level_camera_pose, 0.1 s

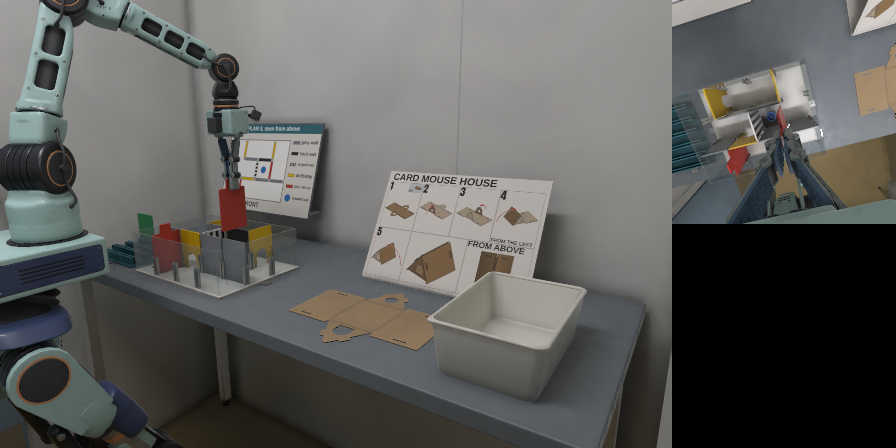R -273 170 1226, 0 100 0, 79 0 -61, 3. Base. Camera 427, -1 23 97, 100 2 0
R432542556500600500579500439003 B500500500

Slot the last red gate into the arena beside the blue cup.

R432544556500600500579500439000
